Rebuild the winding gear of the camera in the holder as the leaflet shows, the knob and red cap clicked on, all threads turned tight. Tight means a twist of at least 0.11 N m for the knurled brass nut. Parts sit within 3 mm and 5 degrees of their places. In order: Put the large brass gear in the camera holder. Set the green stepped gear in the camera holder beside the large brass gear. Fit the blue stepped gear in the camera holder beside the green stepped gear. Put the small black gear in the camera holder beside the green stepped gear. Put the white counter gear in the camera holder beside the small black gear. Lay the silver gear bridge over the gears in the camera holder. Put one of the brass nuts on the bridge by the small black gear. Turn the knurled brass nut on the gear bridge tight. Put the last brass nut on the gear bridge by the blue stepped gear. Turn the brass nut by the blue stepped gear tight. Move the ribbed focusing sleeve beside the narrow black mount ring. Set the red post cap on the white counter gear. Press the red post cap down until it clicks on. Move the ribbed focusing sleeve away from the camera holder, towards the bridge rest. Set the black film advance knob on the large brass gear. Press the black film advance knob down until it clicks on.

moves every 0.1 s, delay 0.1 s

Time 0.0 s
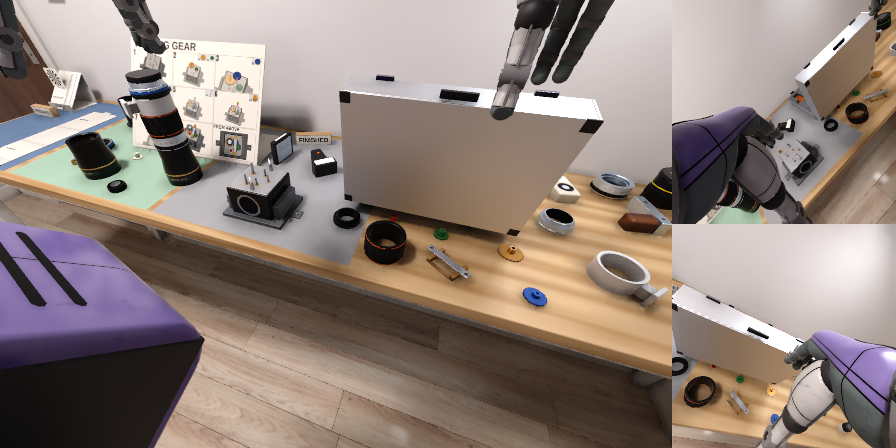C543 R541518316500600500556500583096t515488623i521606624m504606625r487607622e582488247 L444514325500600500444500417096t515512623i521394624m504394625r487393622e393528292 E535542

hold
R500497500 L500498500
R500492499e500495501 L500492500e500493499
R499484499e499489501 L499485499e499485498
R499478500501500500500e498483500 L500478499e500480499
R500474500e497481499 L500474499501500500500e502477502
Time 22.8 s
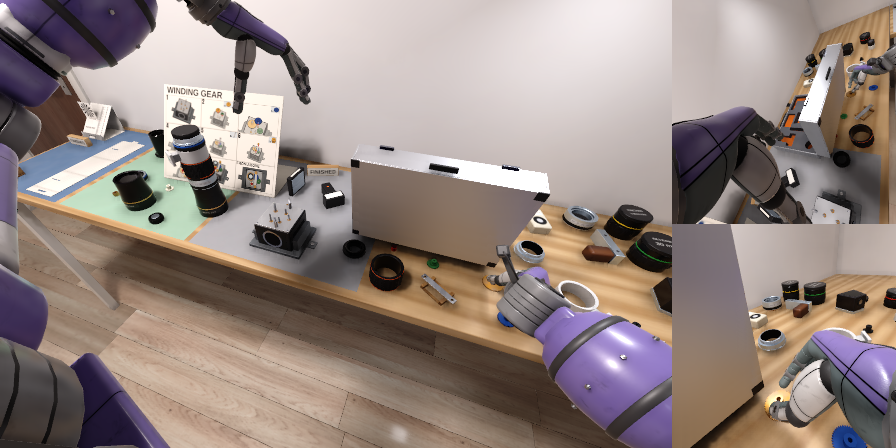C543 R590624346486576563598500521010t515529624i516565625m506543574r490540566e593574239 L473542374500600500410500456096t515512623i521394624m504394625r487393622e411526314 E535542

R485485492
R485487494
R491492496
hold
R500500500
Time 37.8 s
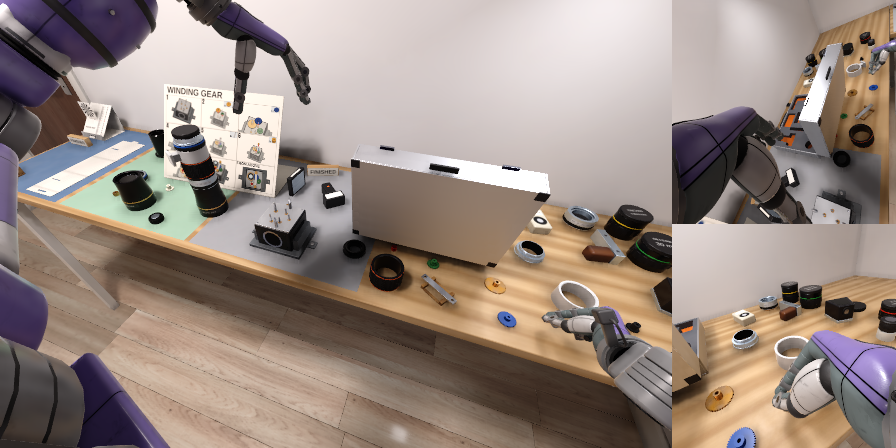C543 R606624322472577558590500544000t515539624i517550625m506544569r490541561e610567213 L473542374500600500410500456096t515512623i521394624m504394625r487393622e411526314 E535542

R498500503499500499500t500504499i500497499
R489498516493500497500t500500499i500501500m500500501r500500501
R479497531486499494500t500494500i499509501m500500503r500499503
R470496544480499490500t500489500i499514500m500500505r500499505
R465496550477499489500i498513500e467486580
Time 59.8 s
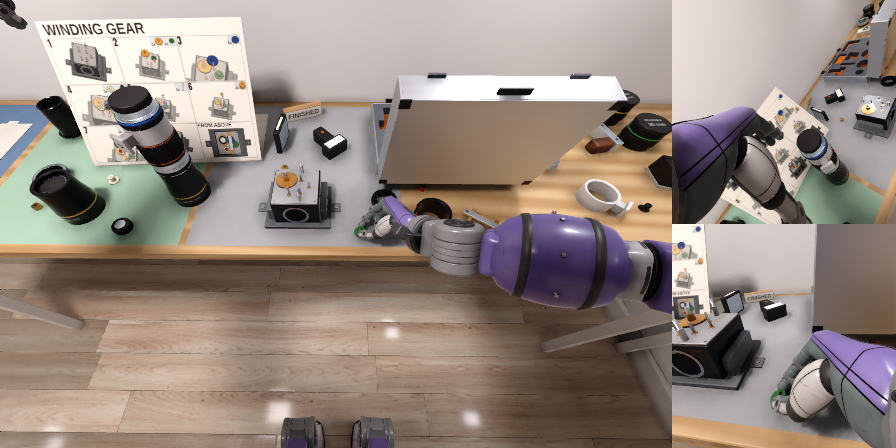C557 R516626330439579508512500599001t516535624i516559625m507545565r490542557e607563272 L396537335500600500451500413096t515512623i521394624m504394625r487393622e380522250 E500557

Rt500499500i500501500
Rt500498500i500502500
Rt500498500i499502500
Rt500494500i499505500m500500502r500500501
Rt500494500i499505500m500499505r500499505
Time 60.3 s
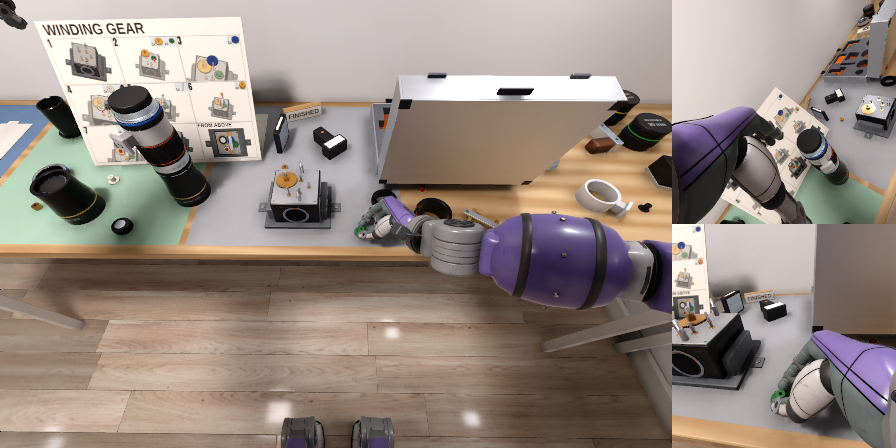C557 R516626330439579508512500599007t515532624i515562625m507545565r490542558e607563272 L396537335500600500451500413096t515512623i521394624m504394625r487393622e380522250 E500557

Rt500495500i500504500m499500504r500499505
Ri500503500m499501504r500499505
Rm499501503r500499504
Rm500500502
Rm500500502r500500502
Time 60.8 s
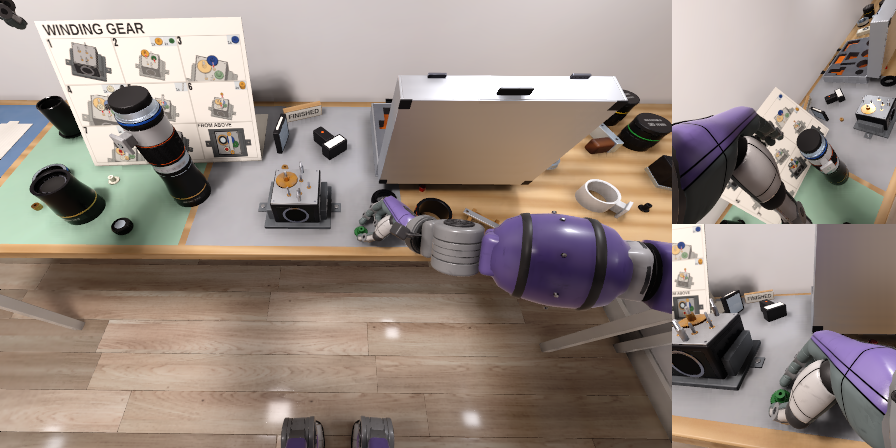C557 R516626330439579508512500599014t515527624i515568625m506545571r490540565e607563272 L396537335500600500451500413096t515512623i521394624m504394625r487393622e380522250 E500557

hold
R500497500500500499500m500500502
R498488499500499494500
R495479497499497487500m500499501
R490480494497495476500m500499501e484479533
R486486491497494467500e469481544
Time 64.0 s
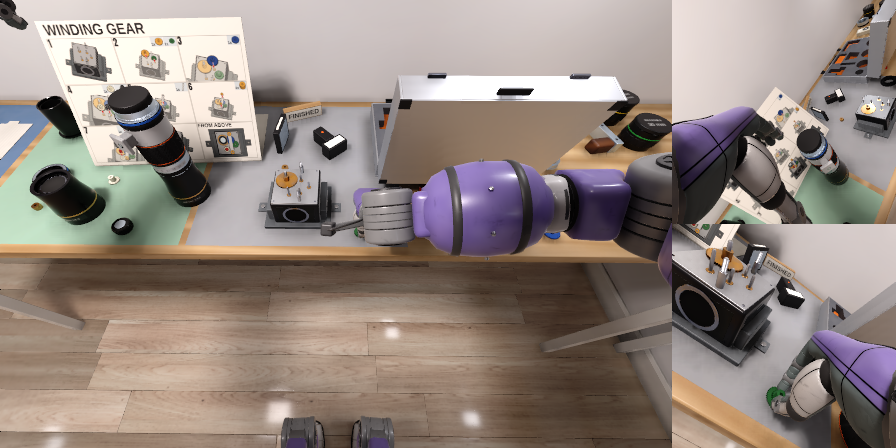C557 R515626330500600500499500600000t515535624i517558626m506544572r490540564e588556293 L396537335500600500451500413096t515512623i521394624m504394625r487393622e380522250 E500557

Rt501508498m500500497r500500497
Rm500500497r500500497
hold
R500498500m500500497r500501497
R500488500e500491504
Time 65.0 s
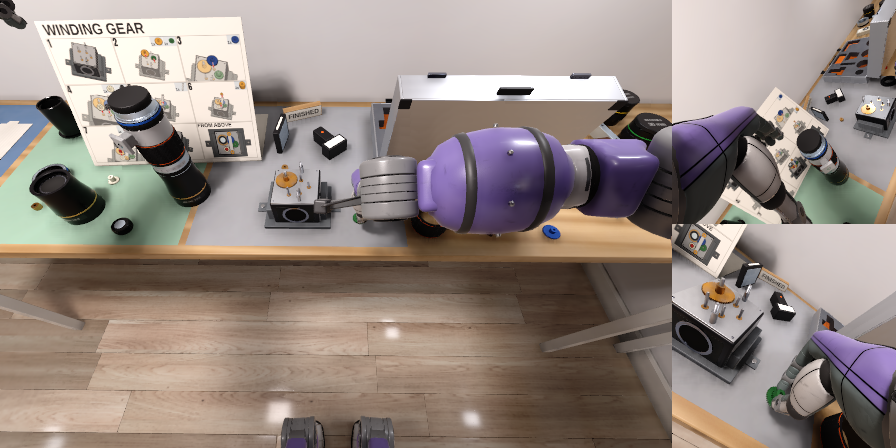C557 R512608331500600499499501600001t515536625i517558626m506545565r490542557e586545297 L396537335500600500451500413096t515512623i521394624m504394625r487393622e380522250 E500557

R474459515e476478516
R466471519e466486517
R459485523e459493516
R458499523e457500513
R467508518
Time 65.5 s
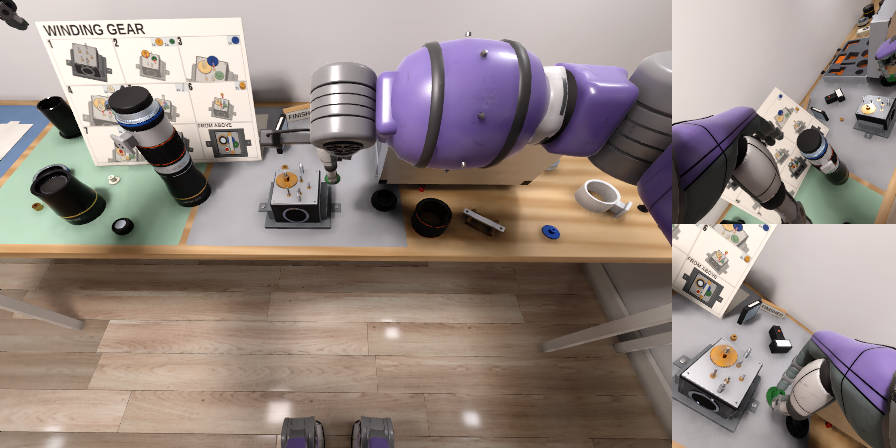C557 R493593342501600499499501600001t515536625i517558626m506545565r490542557e568539305 L396538335500600500451500413096t515512623i521394624m504394625r487393622e380522250 E500557

R481513511
R492510505t502508498
R499504501
hold
hold
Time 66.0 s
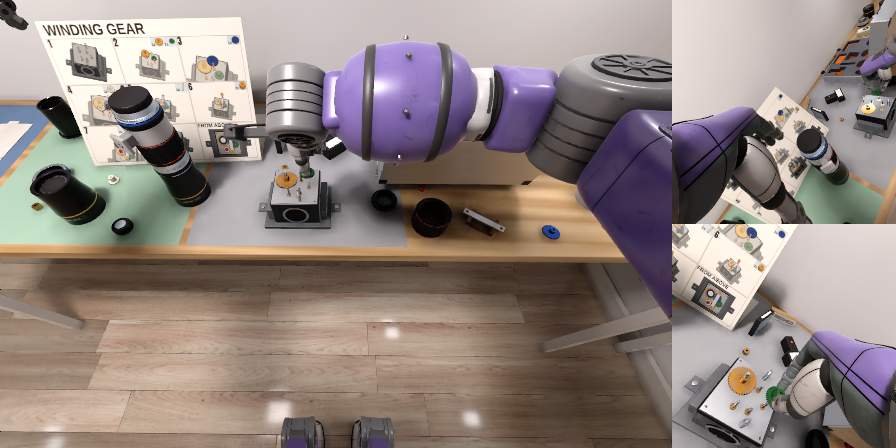C557 R488596345500600499499501600001t516536625i517558626m506545565r490542557e562541306 L396537335500600500451500413096t515512623i521394624m504394625r487393622e380522250 E500557

R500508500
R500515499501501501500
R500515498
R500511499
R500510500
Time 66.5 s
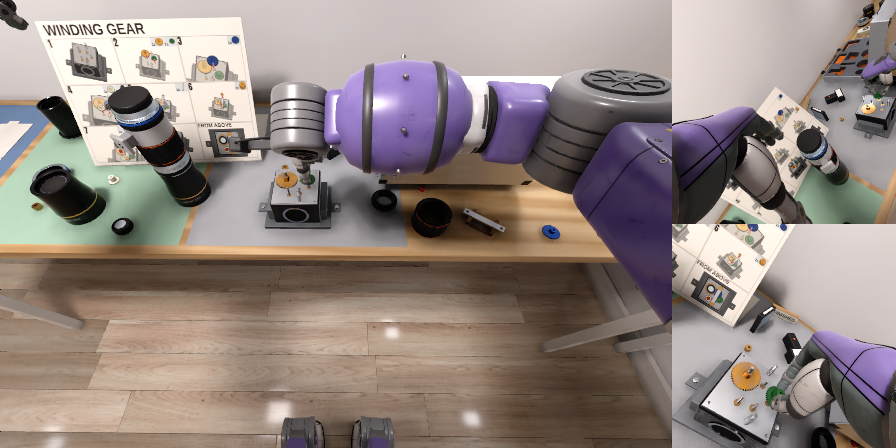C557 R488602345499600500500500600001t516536625i517558626m506545565r490542557e562545305 L396537335500600500451500413096t515512623i521394624m504394625r487393622e380522250 E500557

R500508500
R500508500
R500508500
R500505500
hold
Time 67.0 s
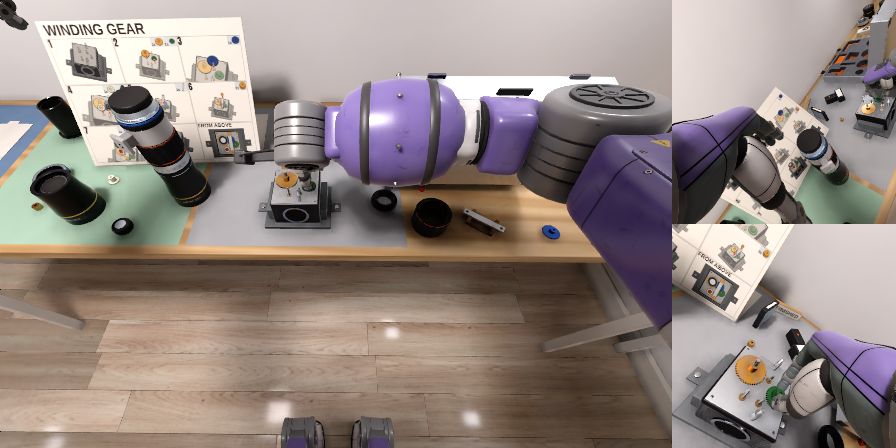C557 R488606345500600500500500600001t516536625i517558626m506545565r490542557e562547305 L396537335500600500451500413096t515512623i521394624m504394625r487393622e380522250 E500557

hold
Rt501504499i500496499
Rt499500500i500499500
Rt500499500i500501500
Rt500498500i500501500
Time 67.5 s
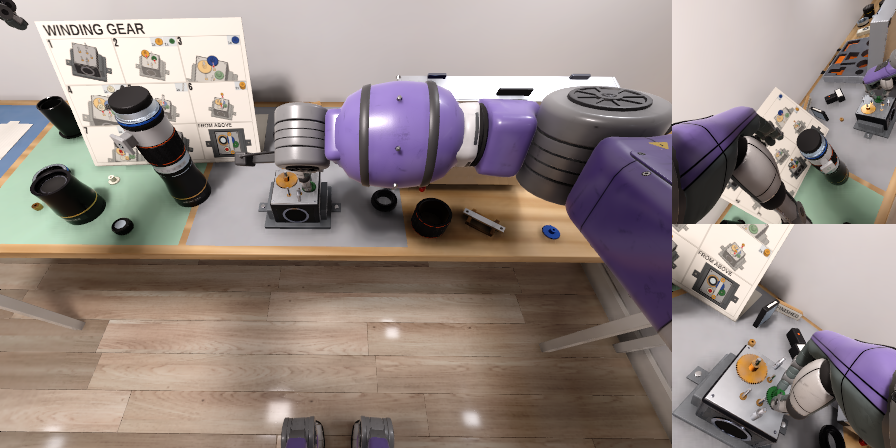C557 R488606345499600500500500600003t516534625i516559626m506545565r490542557e562547305 L396537335500600500451500413096t515512623i521394624m504394625r487393622e380522250 E500557

Rt500498500i500502500
Rt500497500i500503500
Rt500494500i499506500m500500502r500499503
Rm500501504r500499505
Rt500497499i499503499m500499506r500498506
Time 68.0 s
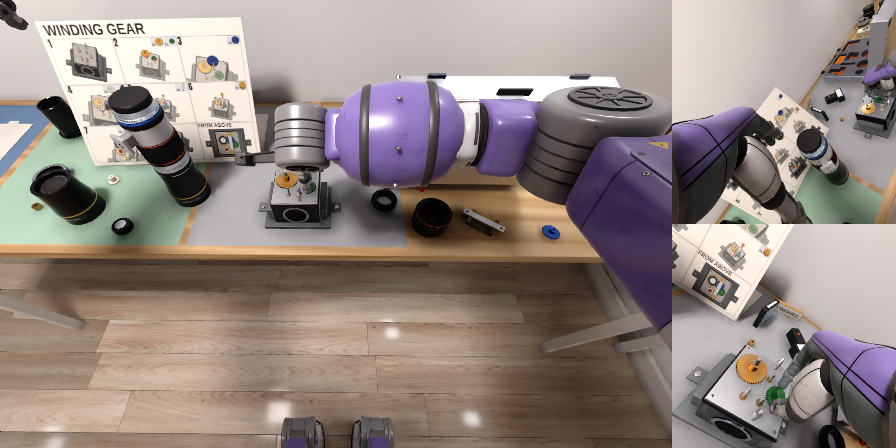C557 R488606345499600500500500600011t516529625i516565626m506545567r490541560e562547305 L396537335500600500451500413096t515512623i521394624m504394625r487393622e380522250 E500557

Rm500500504r500499505
hold
Rm500500502r500500502
hold
R500499500m500500502r500500501
R500493500m500500502e500493502
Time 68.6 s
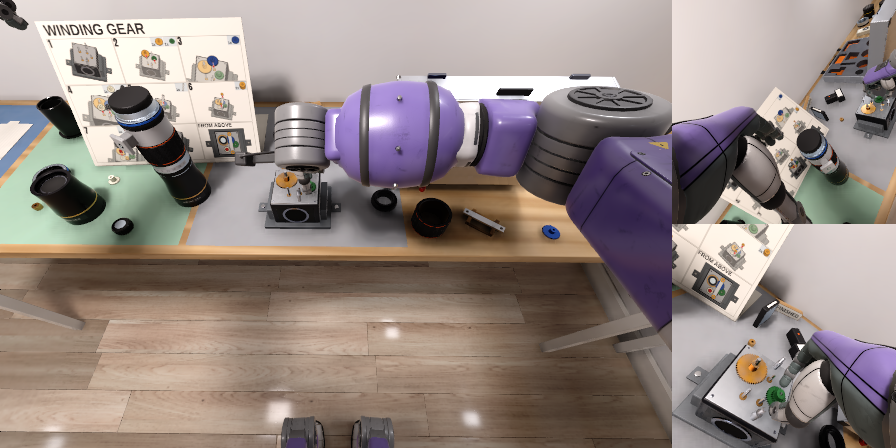C557 R488606345499600500500500600012t516528624i515566625m507544572r490540566e562547305 L396537335500600500451500413096t515512623i521394624m504394625r487393622e380522250 E500557

R500482500e501487503
R500475500e502485503
R500473500m500499501
R500480500
R500491500
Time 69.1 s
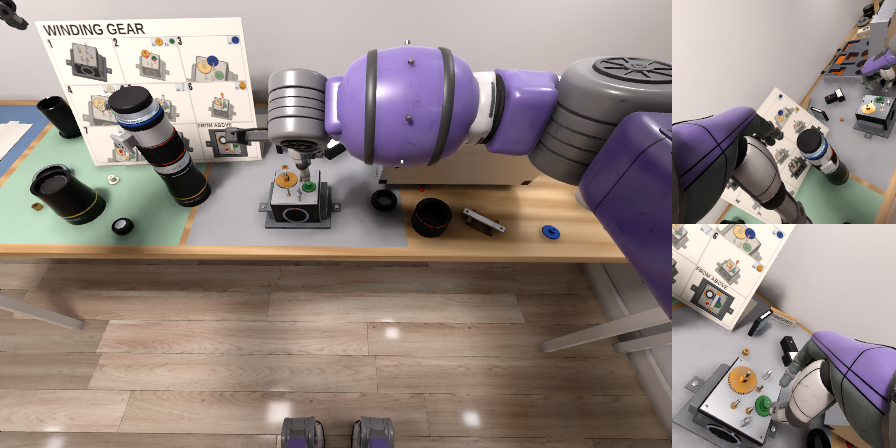C557 R488595345499600501500499600012t516528624i515566625m507543574r490540566e563541306 L396537335500600500451500413096t515512623i521394624m504394625r487393622e380522250 E500557

hold
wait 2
Rt499496501i499505501
Rt499484503i499518503
Rt499470501i499531500
Rt500466498i500532497
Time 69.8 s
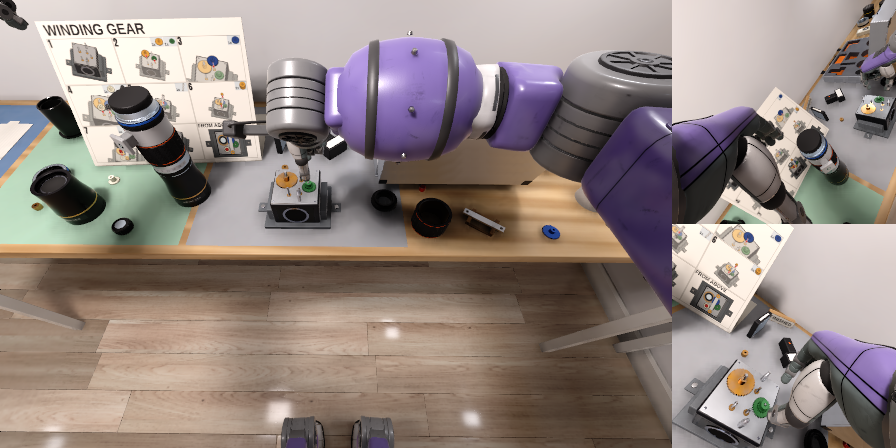C557 R488594345499600500500500600037t514512627i514585628m507543574r490540566e563540306 L396537335500600500451500413096t515512623i521394624m504394625r487393622e380522250 E500557

Rt501475496i501521496
hold
Rt500496499
hold
hold
R514499488500496499500t500503501i500497501
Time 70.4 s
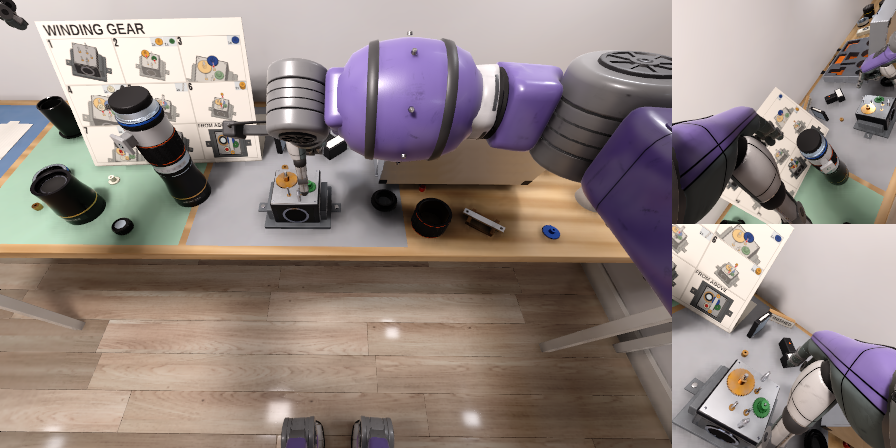C557 R488594345499600500500500600071t515488623i515605624m507543574r490540566e563540306 L396537335500600500451500413096t515512623i521394624m504394625r487393622e380522250 E500557

R528499476499491499500t500508501i500492501
R540499467499488500500t500513501i500488501e552496486
R547499461500487500500t500512500i500490500e560494478
R551498462500486500500t500510497i500494498e562493470
R554498464499486500500t500510491i500493490e565492460
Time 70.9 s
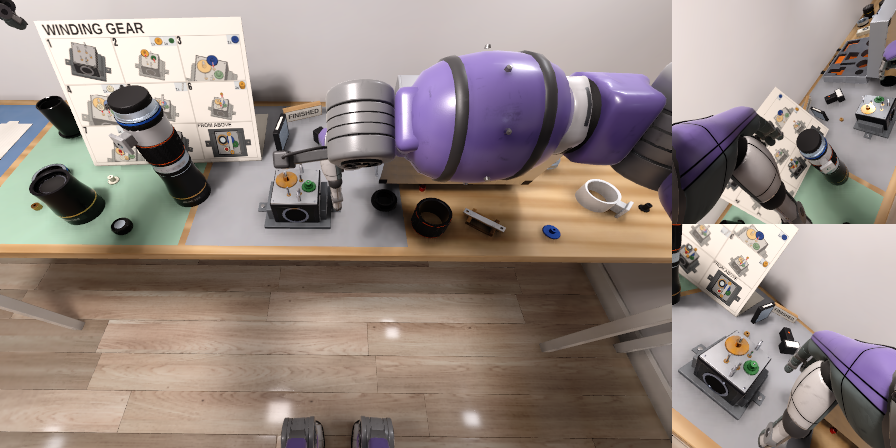C557 R506594330500600501481499598050t515502624i515590626m507543574r490540566e590538297 L396537335500600500451500413096t515512623i521394624m504394625r487393622e380522250 E500557

R556499469499486500500t501512483i501489482e563491451
R558499474499485500500i501490484e561488441
R560500480499485499500t501509491i501490492e554487433
R561500484499486499500t501510497i501489498e545486428
R562500488499486500500t501511499i501488500
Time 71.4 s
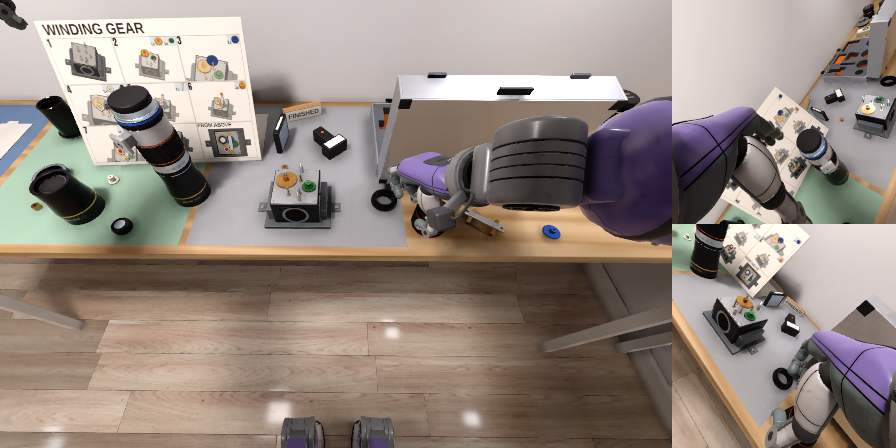C557 R541593315501600500453500588023t517520607i517572608m507543574r490540566e621532264 L396537335500600500451500413096t515512623i521394624m504394625r487393622e380522250 E500557

R563501490499486500500t501509500i501495500
R565501494500485500500t500502500
R564504496500485500500t499496499i500498499m500500498r500500499
R563508500500485500500t499496500i500498500m499500500r500500501
R561512503500485500500t500502500r500500501
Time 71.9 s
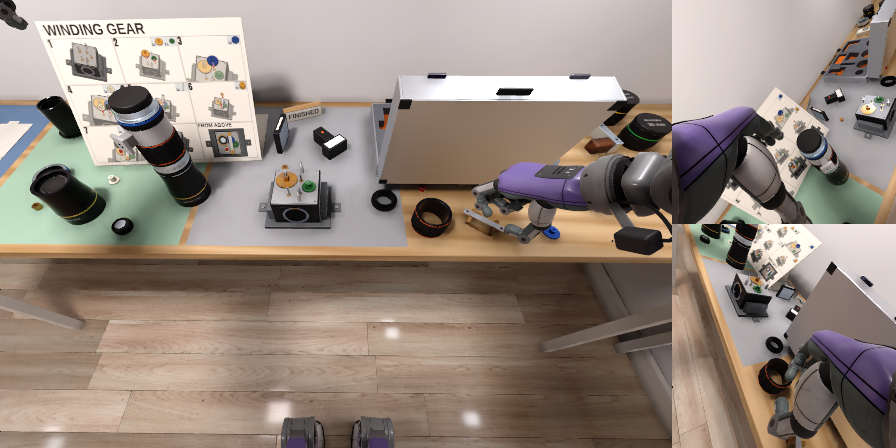C557 R572594312500600500433500574015t517525606i517566607m507543573r490540566e629529234 L396537335500600500451500413096t515512623i521394624m504394625r487393622e380522250 E500557

R559517508500484499500m500500501
R556522513500484499500t501505500
R551528519500484500500t500501499i500497499r500500499
R548533523500485500500t500501500i500499500
R545534525500486499500t500500499i500498499e490512550
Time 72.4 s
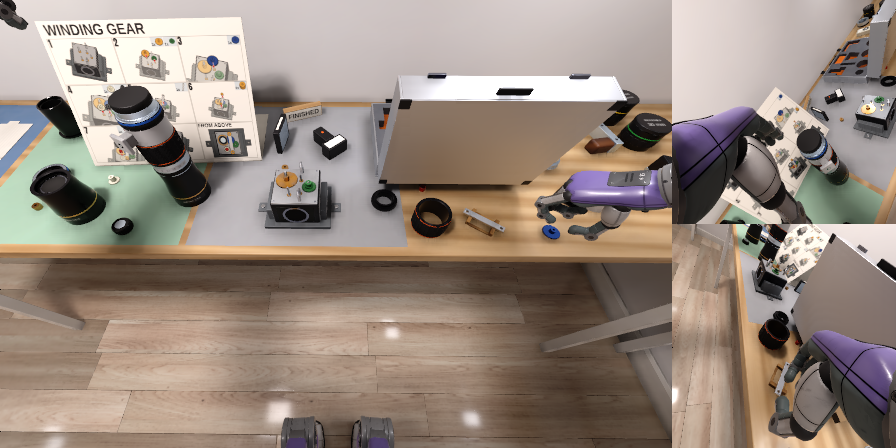C557 R603606319499600500415499552010t517528606i518564608m506543574r490540566e628531245 L396537335500600500451500413096t515512623i521394624m504394625r487393622e380522250 E500557

R541533525500487499500t501501500i500501500
R534527522501489499500
R527523517501491499500
R517514511500495498500
R506506504500498498500
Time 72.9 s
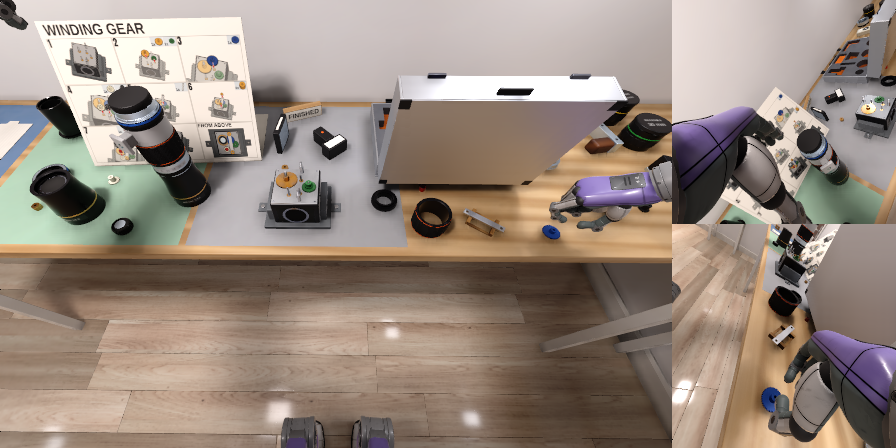C557 R621621331499600500406499533009t518529606i518564608m506543574r490540566e618541267 L396537335500600500451500413096t515512623i521394624m504394625r487393622e380522250 E500557

hold
hold
hold
hold
R493509501
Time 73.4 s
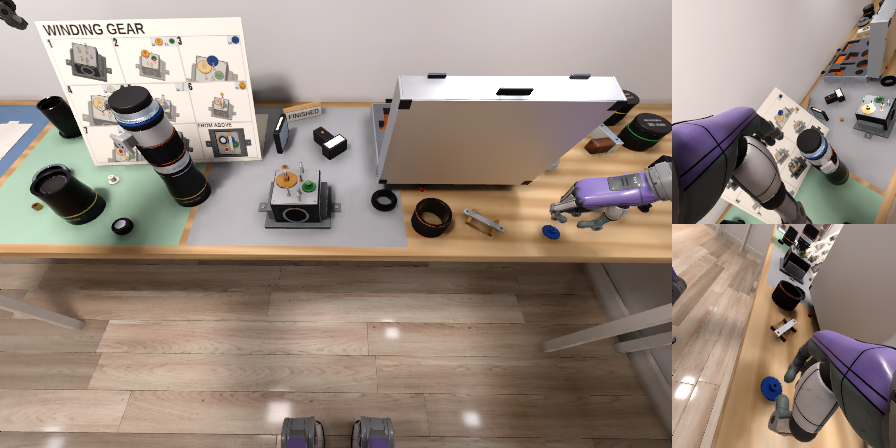C557 R621622331501600500406500533009t518529606i518564608m506543574r490540566e618542268 L396537335500600500451500413096t515512623i521394624m504394625r487393622e380522250 E500557

R487519502499500501500e495513502
R489521501e493517503
R495518500500500500500e494515502
R499509500
hold
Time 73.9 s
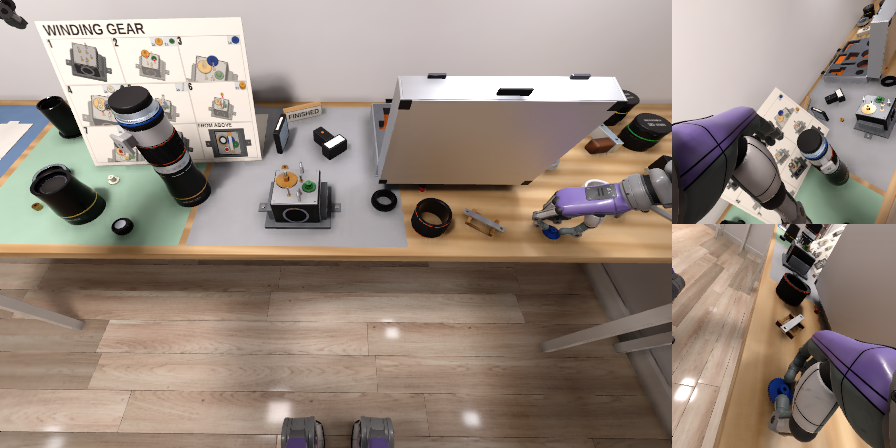C557 R618630332500600500406500533009t518529606i518564607m506543574r490540566e616548269 L396538335500600500451500413096t515512623i521394624m504394625r487393622e380522250 E500557

R500502500
Rt499500501
hold
Rt500502500i500498501
Rt500505500i500496501
hold
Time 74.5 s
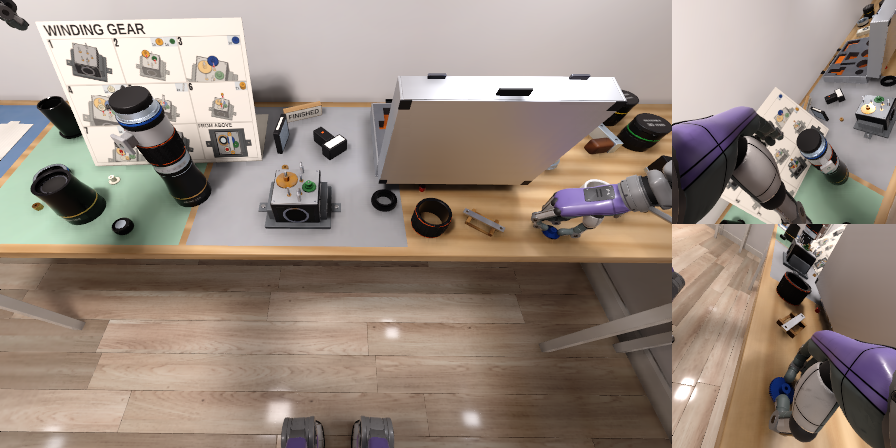C557 R618630332500600500406500533008t518530606i518563607m506543574r490540566e616548269 L396538335500600500451500413096t515512623i521394624m504394625r487393622e380522250 E500557

Ri500496501
Rt500497501i501496501
Ri501496501
Rt500499500i500500499
Rt500502499i500500499m500500498r500500498
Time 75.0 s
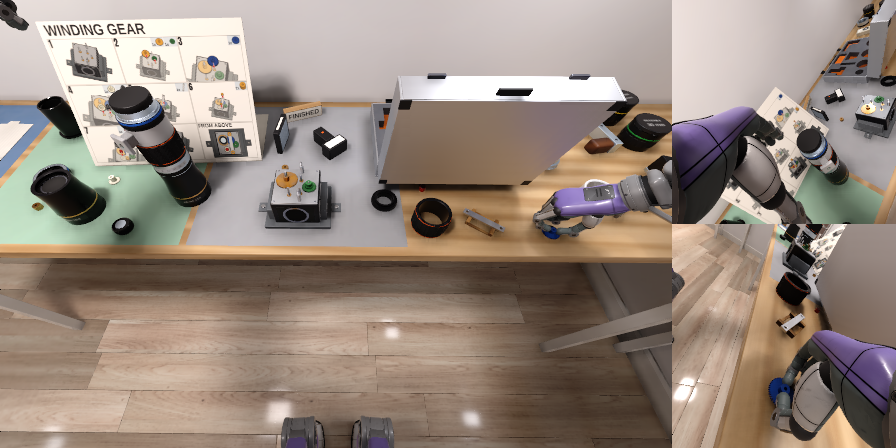C557 R617630332500600500406500533004t518532606i519557608m506543574r490540566e616548269 L396538335500600500451500413096t515512623i521394624m504394625r487393622e380522250 E500557

Rt500503499i500499500m500500497r500500497
Rm500500497r500500497
Rm500500497r500500497
hold
hold
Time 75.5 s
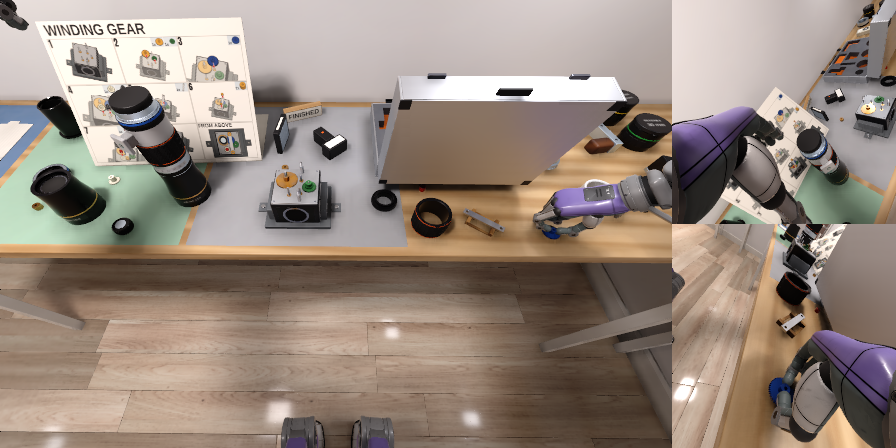C557 R618630332500600500406500533002t518534606i519558607m506543570r490540561e616548269 L396538335500600500451500413096t515512623i521394624m504394625r487393622e380522250 E500557

R500488499
R499472499500501500500i500498499m500501499r500501499
R493456496500506500500
R485449490500511500500
R480445487500515500500
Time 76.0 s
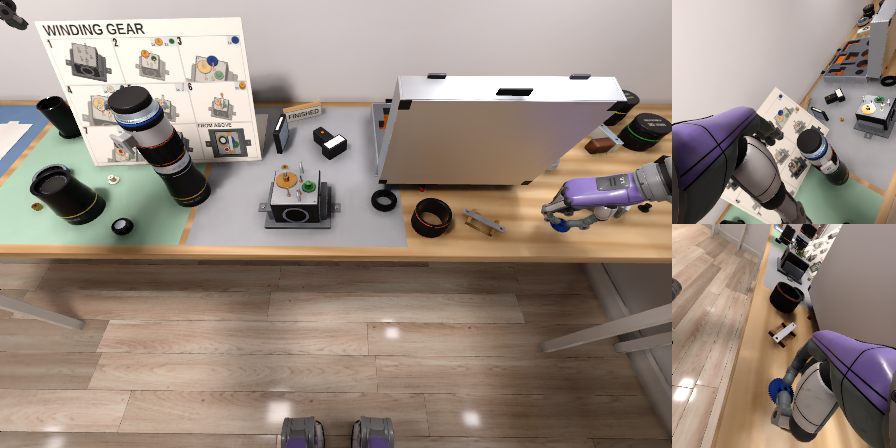C557 R615617330500600500408500538002t518534606i519558607m506544569r490541560e624537258 L396537335500600500451500413096t515512623i521394624m504394625r487393622e380522250 E500557

R476443485500517501500
R474443485500518501500
R474443485500518501500
R474441485499518501500
R474442485499517501500
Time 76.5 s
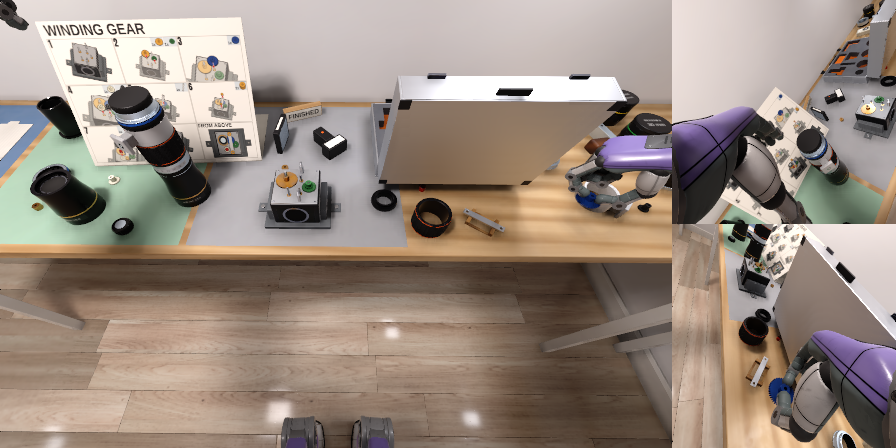C557 R603586323501600501425500566002t518534606i519558607m506544569r490541560e629527235 L396538335500600500451500413096t515512623i521394624m504394625r487393622e380522250 E500557

R473443486500518501500e501496478
R472446486499518501500e500498487
R467447488499520501500e500499498
R460453491500521501500
R452461494499521501500
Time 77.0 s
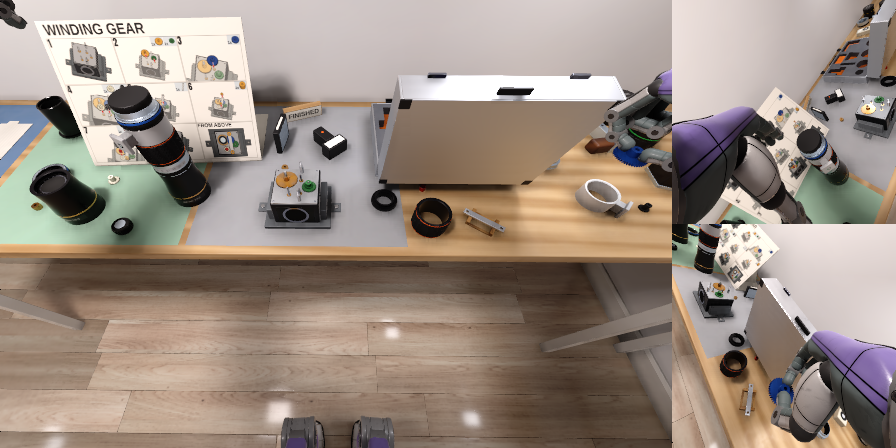C557 R585553314501600501455500589002t518534606i519558607m506544569r490541560e630525230 L396537335500600500451500413096t515512623i521394624m504394625r487393622e380522250 E500557

R445468498499521501500
R440478503500521501500e492488562
R437487506500521501500e483484572
R437494507500519501500e471481577
R437500509499518501500t500501500i501497499e459481578
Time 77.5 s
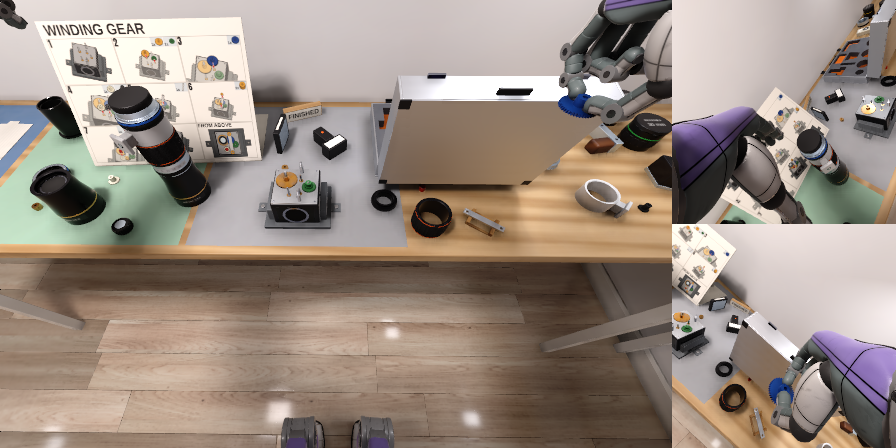C557 R556543315501600500488500599002t518534606i519558607m506544569r490541560e621518263 L396537335500600500451500413096t515512623i521394624m504394625r487393622e380522250 E500557

R437504511500519501500e447480575
R438510513500519501500e440478564
R440517516500519501500e434470550
R442522519500520500500e432463538
R448531522500520500500e432472530
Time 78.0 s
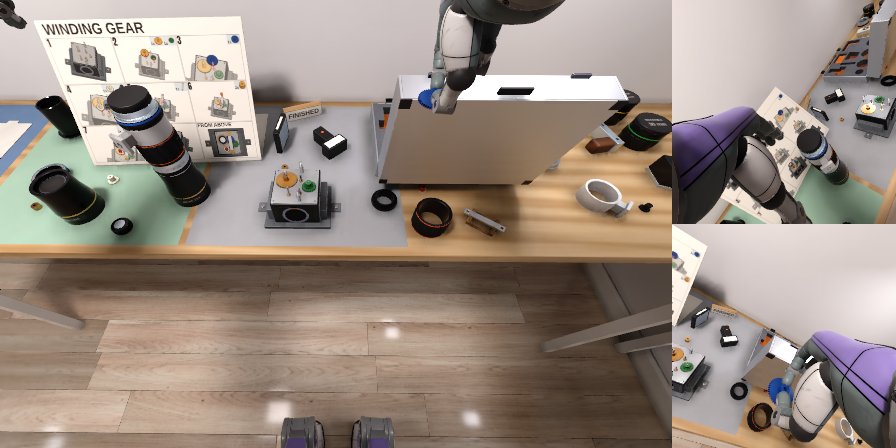C557 R520550323500600500528500596002t518534607i519557607m506544569r490541560e588504295 L396537335500600500451500413096t515512623i521394624m504394625r487393622e380522250 E500557

R454537525501520501500e435493526
R460543527501519501500e441514524
R464547528500519501500e444526521
R467547528500518501500
R468550528500518501500
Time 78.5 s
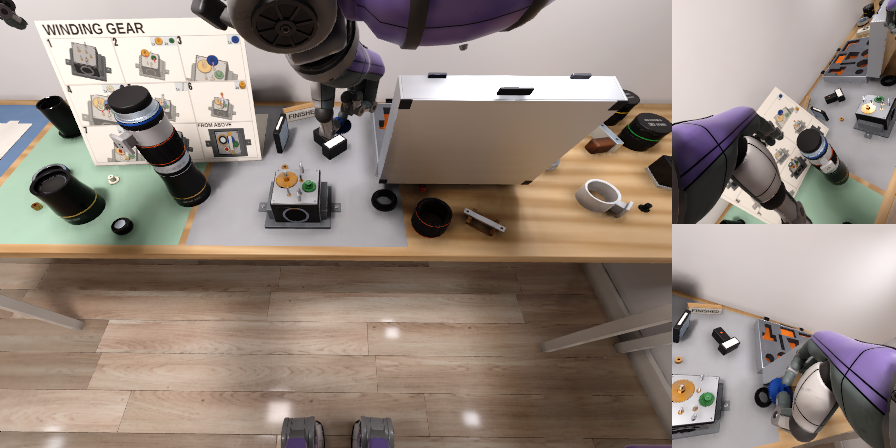C557 R498572337501600500560500580002t518534607i519557607m506544569r490541560e556510306 L396537335500600500451500413096t515512623i521394624m504394625r487393622e380522250 E500557

R469548528501517501500
R470547526501516501500e452550501
R477542520500512501500e464553497
R486535512500508501500e477544494
R495520506500504501500e489524496
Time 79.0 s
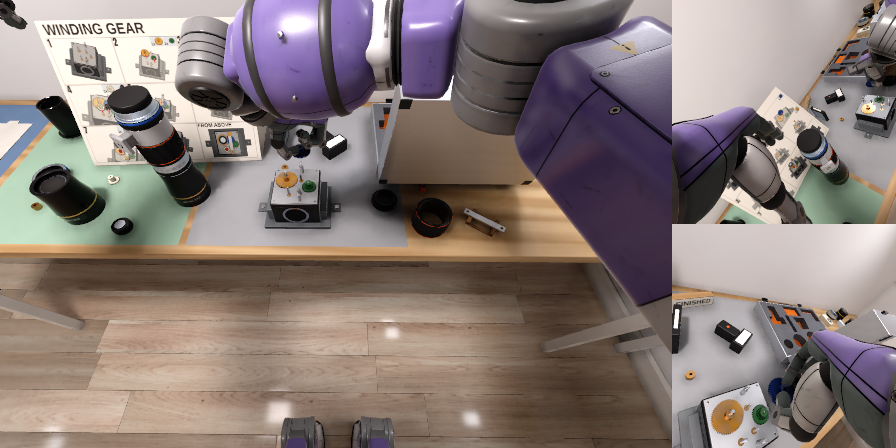C557 R484594348501600500578499562002t518534607i519557607m506544569r490541560e533533306 L396537335500600500451500413096t515512623i521394624m504394625r487393622e380522250 E500557

hold
hold
hold
hold
hold
